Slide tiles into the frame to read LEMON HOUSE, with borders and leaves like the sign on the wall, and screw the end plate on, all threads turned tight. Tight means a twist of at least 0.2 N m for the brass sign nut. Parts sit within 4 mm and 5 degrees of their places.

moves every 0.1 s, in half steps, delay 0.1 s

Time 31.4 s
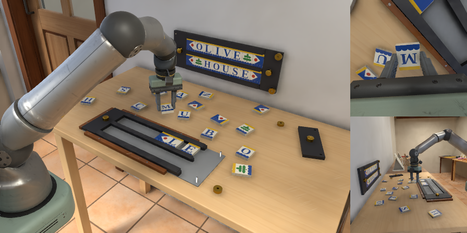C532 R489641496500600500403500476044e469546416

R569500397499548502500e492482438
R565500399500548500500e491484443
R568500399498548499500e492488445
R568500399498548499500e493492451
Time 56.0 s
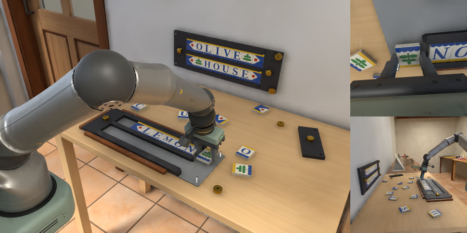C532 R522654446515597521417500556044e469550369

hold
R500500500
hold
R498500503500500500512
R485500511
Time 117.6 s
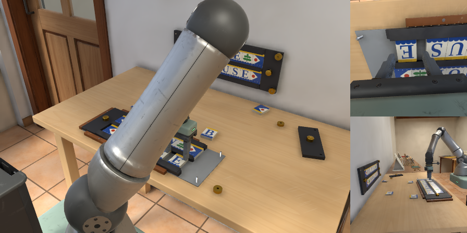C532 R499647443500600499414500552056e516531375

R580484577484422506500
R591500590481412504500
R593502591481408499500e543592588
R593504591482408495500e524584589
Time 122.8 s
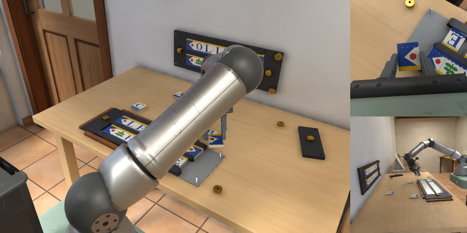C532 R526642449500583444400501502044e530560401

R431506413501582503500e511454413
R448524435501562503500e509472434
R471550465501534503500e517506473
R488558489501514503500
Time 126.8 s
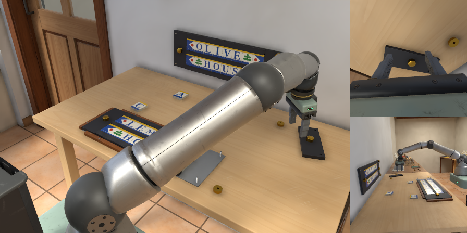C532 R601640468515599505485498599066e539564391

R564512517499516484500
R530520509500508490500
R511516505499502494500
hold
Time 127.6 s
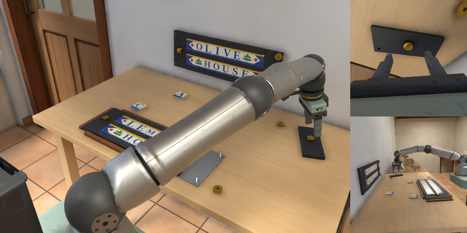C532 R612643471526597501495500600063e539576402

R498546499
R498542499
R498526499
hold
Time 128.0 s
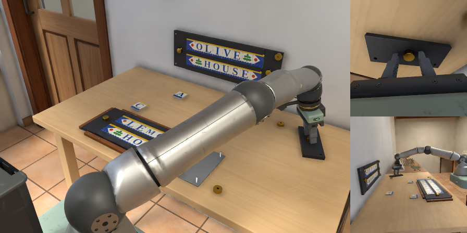C532 R612653471525597501495500600040e540579402

hold
hold
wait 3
R499500502
hold
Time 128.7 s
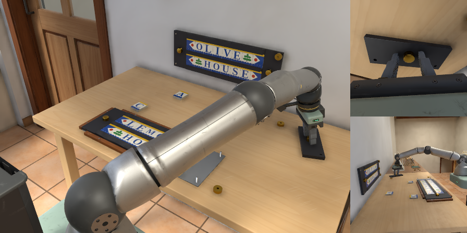C532 R612653471526597501495500600040e540579402

hold
hold
R500500500500500500460
hold
hold
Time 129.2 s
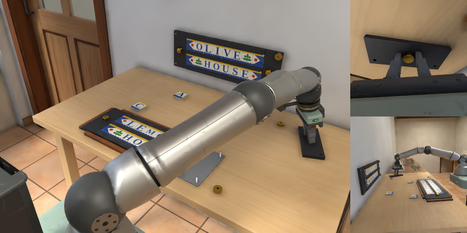C532 R612653471526597501495500600023e540579402

hold
R500490500
R500472500
R491452496
R472442491500504500500
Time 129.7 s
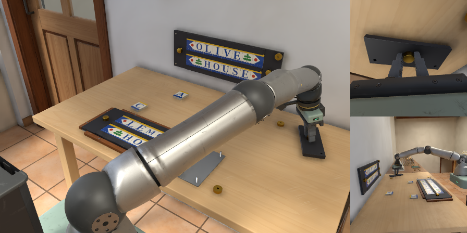C532 R612651471525597501495500600023e539578402

R444450483500508500500e483420461
R410474472500510500500e475402449
R388492462500512500500e464400453
R382498460500514500500e454408461
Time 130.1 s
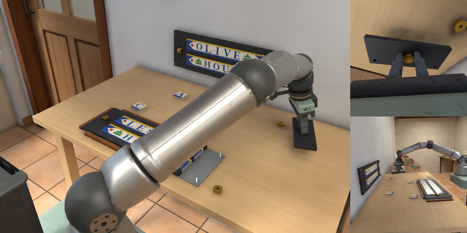C532 R600642467526597500500500600023e535561395

R382498460499514502500
R381498457499514502500
R380498459499514502500
R381496461500514500500e439442482
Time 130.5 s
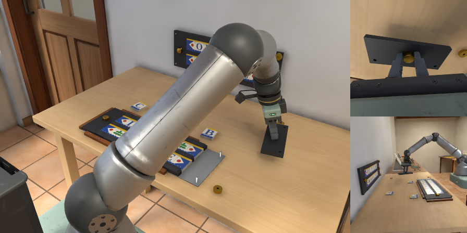C532 R577641459526597498509500600023e524542387

R381498461500514500500e441448483
R382498460499514502500
R381498461499514502500
R381498461499514502500
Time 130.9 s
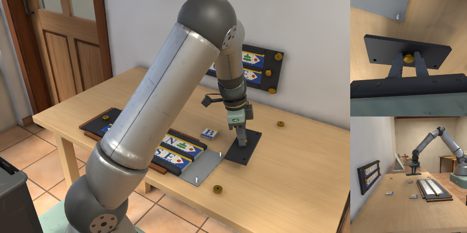C532 R550641450526597495520499598023e510530383

R391498464500512500500
R404500470500510500500
R430510478499508502500
R464522489e500504510
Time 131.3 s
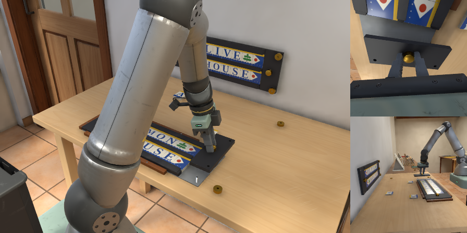C532 R523642440525597493531499595023e495522381

R487522498500502500500e514510512
Re507506507
hold
hold
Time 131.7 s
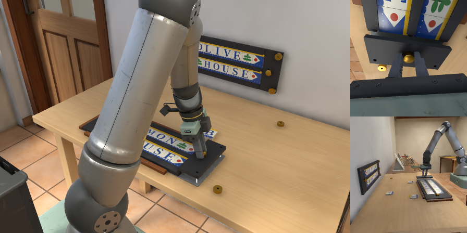C532 R518646439524597492533500594023e496522383

hold
R501502498
R501506498
R501510498
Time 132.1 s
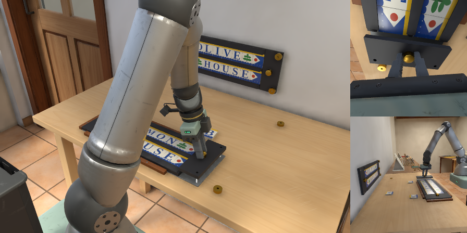C532 R518646439524597492533500594023e496522383

R500514500
R500518500
R500520500
R500514500
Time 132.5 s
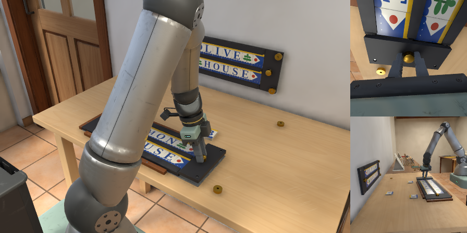C532 R518650439524597492533500594023e498524385

R500506500
R500502500
hold
hold
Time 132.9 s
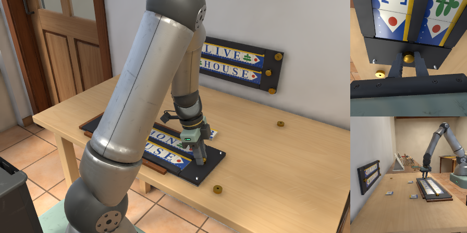C532 R518652439524597492533500594023e499525387

R500500500500498500519
hold
hold
hold
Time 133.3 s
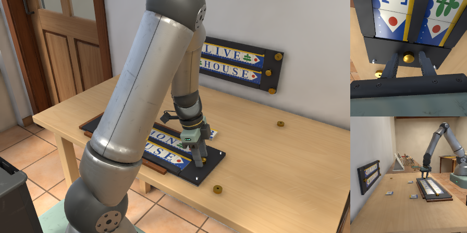C532 R518652439524597492532500595042e499525387

R500496500
R500482500
R503466502
R514456512498490499500
R532454524498478496500
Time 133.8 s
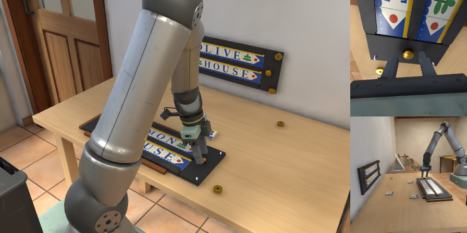C532 R518648439524597492532499595042e497523384

R561470545499460494500
R582492564499444494500e549526507
R594502572500438493500e564536510
R597500574501436491500
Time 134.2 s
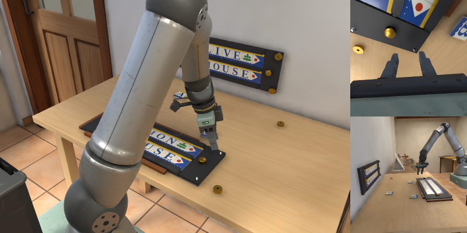C532 R528641447529596498509500600042e501525383

R597500574503434492500
R597502574504434491500
R597500574506434492500e578558493
R597500577507434493500e590572486
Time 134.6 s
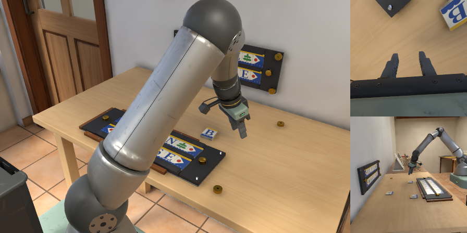C532 R552642465531594516454500589042e516534384

R600500574507434493500e591586488
R596500576507434493500e589600491
R597500577509434494500
R599502575509434497500
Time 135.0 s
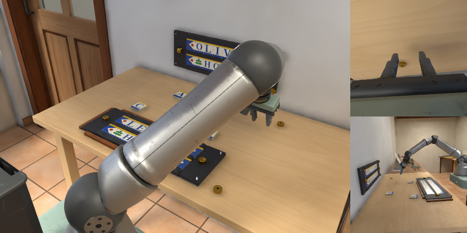C532 R573641482523591534417500555042e536553382

R585510566508442498500
R570520553508452498500
R542528534506470499500
R519534515503488499500
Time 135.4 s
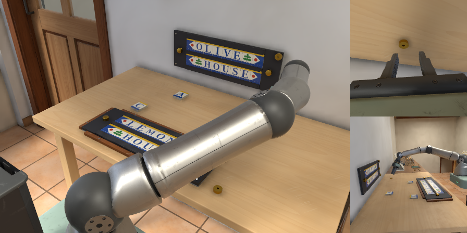C532 R593643496506589545401499514042e546581390

R503520507
R501508503501500498500
R500500500
hold
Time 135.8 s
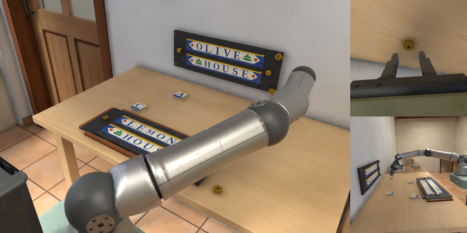C532 R595648498504588547400500508042e547587394

hold
hold
R497516501
R497530501
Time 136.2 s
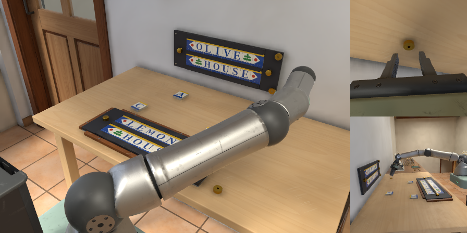C532 R595648498504588547400500508042e547587393

R500534500
R497530501
R497520501
hold
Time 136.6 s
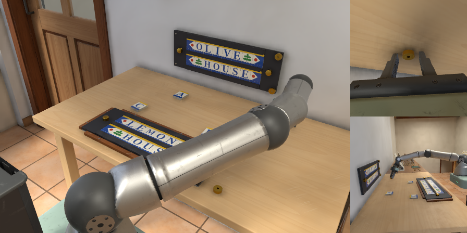C532 R594655498504588547400500508042e547589393

hold
hold
R500500500500500500460
R500500500500500500460
R500500500500500500476
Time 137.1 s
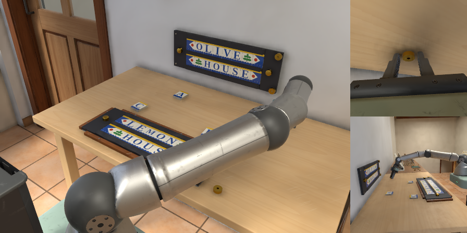C532 R595655498504588547400500508024e547590394

hold
R500490500
R500474500e501494496
R493452495500492500500
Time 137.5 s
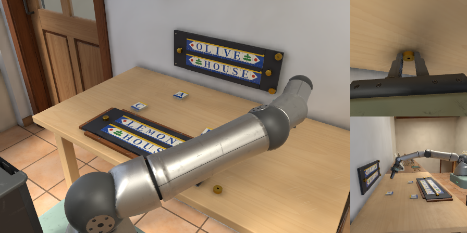C532 R595655498504588547400500508023e547589393

R481436485500478500500
R463442472500456500500
R444468454500430500500
R431492445499412502500
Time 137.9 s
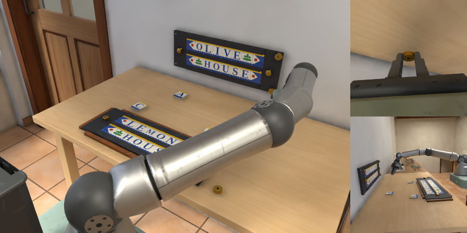C532 R592644496498588547400500496023e548585389

R423500439499404502500e515528479
R418502439499402502500
R419502437501400503500
R419500437501400503500
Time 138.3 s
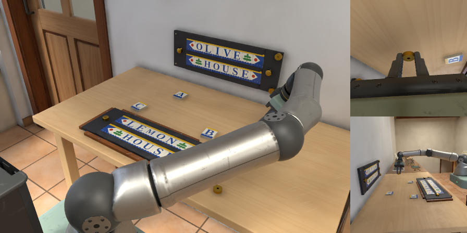C532 R576642484470589535424500435023e551588383

R418502439499400502500e497504508
R418500439498400499500e497500508
R419500437498400499500e498498506
R422500437499400502500e497490505
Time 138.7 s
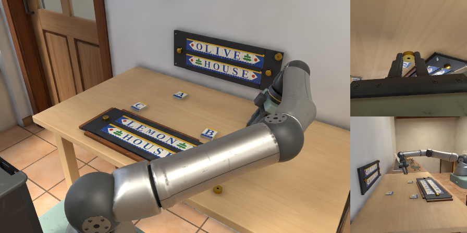C532 R556642468454589501500501400023e551589383

R421500438499400502500e489462505
R427506444498410499500e483442503
R438516452498426499500e488460504
R459528467499448502500e496490502
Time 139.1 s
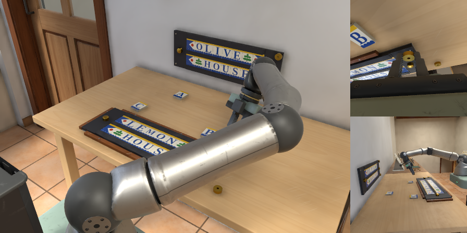C532 R539642455466589469567500426023e549581383

R480534484499474502500
R492528494499490502500
R498514499
R500504500
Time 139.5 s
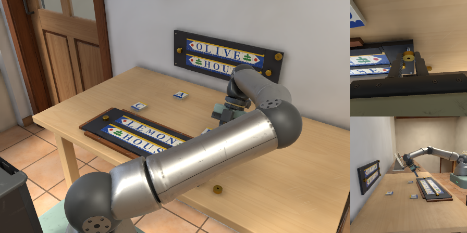C532 R534648450474588461584500445023e549581384

hold
hold
R500502500
R500504500
R500506500
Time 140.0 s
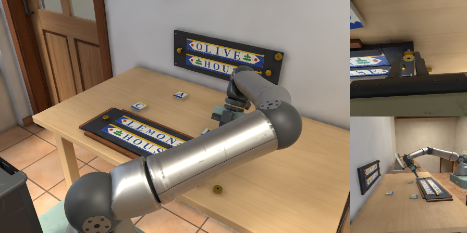C532 R534649450474588461584500445023e549581384

R500506500
R500506500
R500508500
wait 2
R500508500501500498513
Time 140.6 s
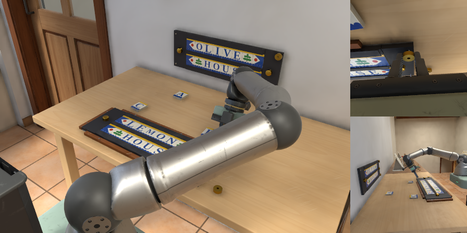C532 R534649450474588460584500445023e549582384

hold
hold
hold
R500500500507502497500
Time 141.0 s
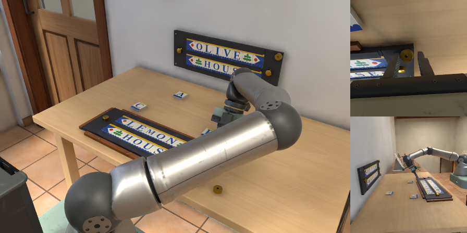C532 R534651450474588460584500445036e549582384

R500500500517500490500
R500502500529500479500
R500504500545500470500e507462422
R501502498547500471500
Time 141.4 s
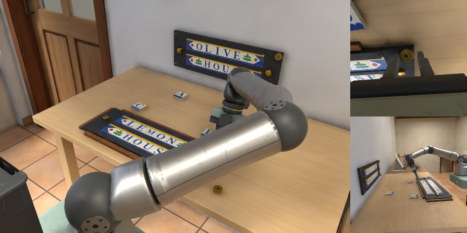C532 R534651450482594472584500445036e550578378

R500500500536500476500
R501502503522500486500
R500500500
R500500500503500499500
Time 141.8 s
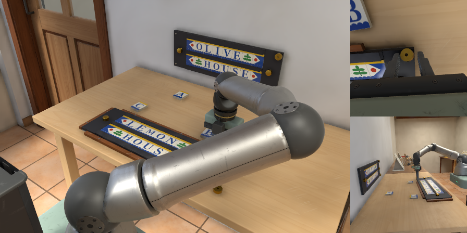C532 R534651450500600499584500445036e550571364

hold
hold
R501500498500502500464
hold
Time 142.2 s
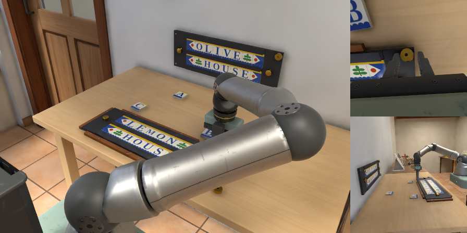C532 R534651450500600500584500445036e550571364

hold
hold
hold
hold
R500502500500506500500
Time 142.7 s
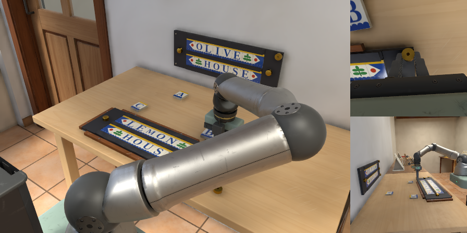C532 R534651450500600500583500445023e550571363

R500502500500518500500
R500502500500546500500e495492504
R500502500499582502500
R500502500499604502500e487472508
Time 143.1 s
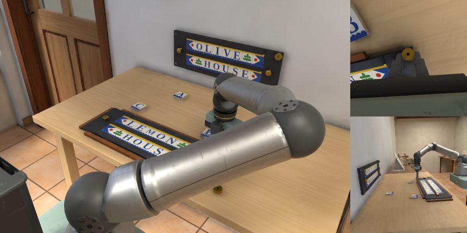C532 R534651450500600500566500425023e550570364

R500502500498610499500
R500502500498612499500e482466509
R500502500500610500500
R501502498500610500500
